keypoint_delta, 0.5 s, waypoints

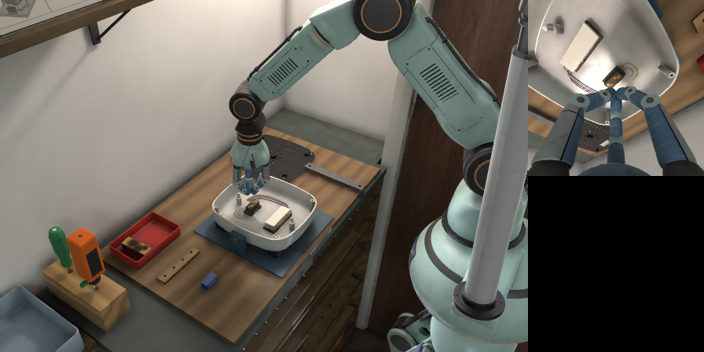R -36 775 949, -1 100 1, -93 -1 36, 1, tips 0 -8 147, 7 5 147, -8 5 147. Base. Camera 892, 0 61 79, 100 0 0

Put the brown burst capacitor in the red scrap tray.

R495500504494500497506500501t500501499i499499500m501499500 B500500500
